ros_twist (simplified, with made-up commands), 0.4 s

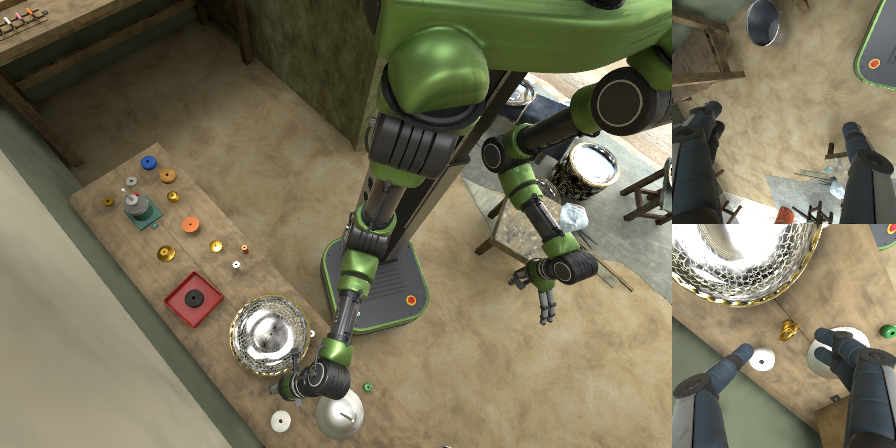R 388 -473 122, -1 0 -100, 7 100 0, 66, tips 0 -42 145, 12 41 147, -12 41 147. L 330 247 157, 43 4 -90, -90 -9 -43, 126, tips 0 75 145, 12 -74 147, -12 -74 147. Base. Camera 397 -468 1226, -37 18 -91, 25 96 9

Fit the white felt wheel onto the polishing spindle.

right_twist: {linear: {x: -0.002, y: -0.001, z: 0.000}, angular: {x: 0.00, y: 0.00, z: 0.00}}
right_gripper: {position: 0.067}
right_thumb: {thumb_x: 0.000, thumb_y: 0.000, thumb_z: 0.000}
right_index: {index_x: 0.000, index_y: 0.000, index_z: 0.000}
right_middle: {middle_x: 0.000, middle_y: 0.000, middle_z: 0.000}
left_twist: {linear: {x: -0.002, y: -0.001, z: 0.001}, angular: {x: 0.00, y: 0.00, z: 0.00}}
left_gripper: {position: 0.126}
left_thumb: {thumb_x: 0.000, thumb_y: 0.000, thumb_z: 0.000}
left_index: {index_x: 0.000, index_y: 0.000, index_z: 0.000}
left_middle: {middle_x: 0.000, middle_y: 0.000, middle_z: 0.000}
cmd_vel: {linear: {x: 0.020, y: 0.013}, angular: {z: 0.000}}
